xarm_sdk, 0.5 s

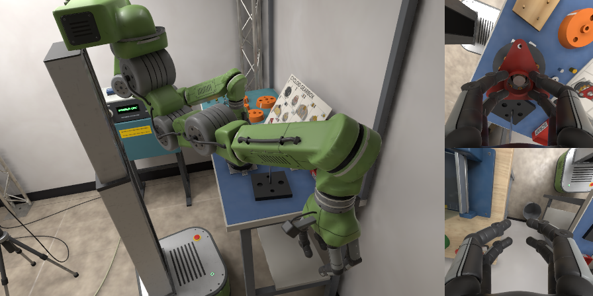R 262 -716 279, 0 0 -100, 0 100 0, 25, tips 18 -20 146, 18 21 146, -18 21 146, -18 -20 147. L 393 -48 141, 0 0 -100, 96 29 0, 33, tips 19 23 146, 18 -25 146, -18 -25 146, -18 24 146. Base. Camera 9 -951 759, 27 79 -56, 92 -38 -11
right.set_servo_cartesian([261.6, -716.2, 279.4, 179.9, 0.0, 180.0])
right.set_gripper_position(166)
right.move_thumb(18.4, -20.1, 146.2)
right.move_index(18.4, 20.5, 146.4)
right.move_middle(-18.4, 20.5, 146.4)
right.move_ring(-18.4, -19.8, 146.6)
left.set_servo_cartesian([393.1, -48.1, 140.5, -179.9, -0.2, 107.1])
left.set_gripper_position(220)
left.move_thumb(19.1, 23.4, 146.4)
left.move_index(18.4, -25.1, 146.3)
left.move_middle(-18.4, -25.5, 146.1)
left.move_ring(-18.4, 24.5, 146.1)
base.move(0.0, 0.0, 0.0)

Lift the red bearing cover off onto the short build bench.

right.set_servo_cartesian([261.4, -716.2, 279.5, 179.9, -0.1, 180.0])
right.move_thumb(18.4, -20.3, 146.3)
right.move_index(18.4, 20.7, 146.1)
right.move_middle(-18.4, 20.7, 146.1)
right.move_ring(-18.4, -20.0, 146.1)
left.set_servo_cartesian([381.6, -59.6, 188.8, -179.9, -0.3, 107.1])
left.set_gripper_position(119)
left.move_thumb(18.6, 6.3, 140.7)
left.move_index(18.4, -1.0, 137.7)
left.move_middle(-18.4, -1.3, 137.6)
left.move_ring(-18.4, 1.1, 137.5)
